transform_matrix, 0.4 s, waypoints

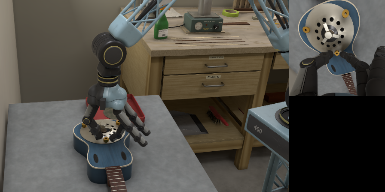R 610 -244 89, 0 1 -100, -82 57 0, 20, tips 0 -23 175, 30 121 161, 0 20 178, -30 120 161. Camera 1017 730 780, -42 -78 -46, -89 45 7
matrix: -0.574 -0.819 0.005 0.610 -0.819 0.574 0.005 -0.244 -0.007 -0.001 -1.000 0.089; gripper: 0.020; thumb: 0.000 -0.023 0.175; index: 0.030 0.121 0.161; middle: 0.000 0.020 0.178; ring: -0.030 0.120 0.161

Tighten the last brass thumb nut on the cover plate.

matrix: -0.574 -0.819 0.005 0.611 -0.819 0.574 0.005 -0.245 -0.007 -0.002 -1.000 0.085; gripper: 0.012; thumb: 0.000 -0.019 0.176; index: 0.030 0.125 0.157; middle: 0.000 0.016 0.178; ring: -0.030 0.125 0.157
